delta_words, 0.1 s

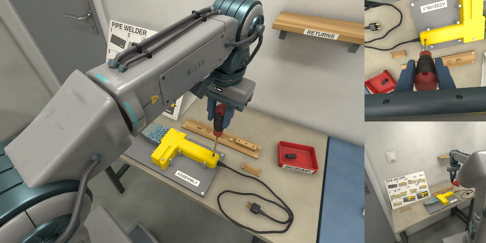R 78 350 324, 0 100 0, -79 0 61, 31. Camera 567, -2 74 67, 100 3 0

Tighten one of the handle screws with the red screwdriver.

R left 1 down 2 away 1 cw 32 close 9
